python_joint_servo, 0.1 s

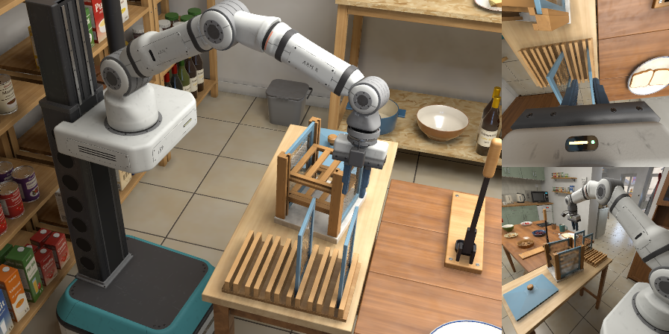R joints 10 52 54 -11 71 -100, 758 -162 253, 1 -19 -98, 100 6 0, 28. Torso joints 538. Camera 1003 -1265 1122, -33 74 -59, 91 41 0
arm.servo_j([0.170, 0.914, 0.947, -0.195, 1.244, -1.744])
arm.gripper.move(0.028)
torso.move(0.538)

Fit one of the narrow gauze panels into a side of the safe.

arm.servo_j([0.221, 0.999, 0.832, -0.254, 1.238, -1.814])
